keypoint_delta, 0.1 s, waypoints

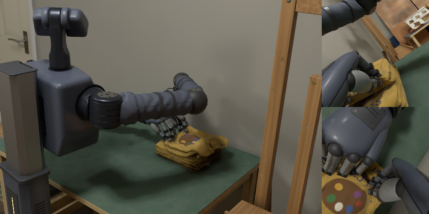R 123 777 1630, 47 79 -39, -61 61 50, 1, tips 15 35 126, 21 52 126, 4 51 127, -13 47 122, -28 49 110. L 56 777 1544, 54 71 -45, -54 71 45, 0, tips 16 -39 126, 22 -54 127, 4 -51 127, -12 -48 122, -28 -49 109. Base. Camera 858, 1 38 93, 100 -3 0

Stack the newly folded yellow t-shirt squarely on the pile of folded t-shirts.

R496500504497503502503497498t507548472i497475486m502484491r500499500l500501500 L496499503500502502500502502t506453472i497528485m501516491r500500500l500499500 B500500499
